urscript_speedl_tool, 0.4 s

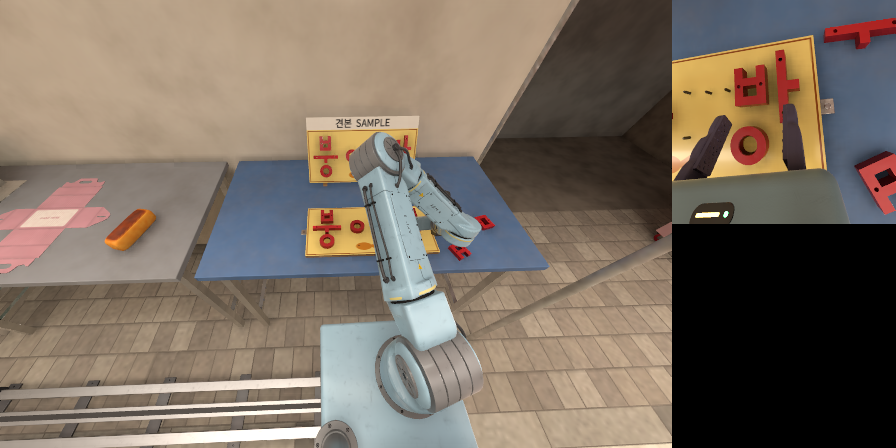R 331 628 522, -8 67 74, 99 0 11, 61. Camera 1516, 0 78 62, 100 0 0

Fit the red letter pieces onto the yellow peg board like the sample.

speedl(in_tool([0.091, 0.171, 0.088, -0.12, 0.01, 0.10]), a=5)
rq_move(170)
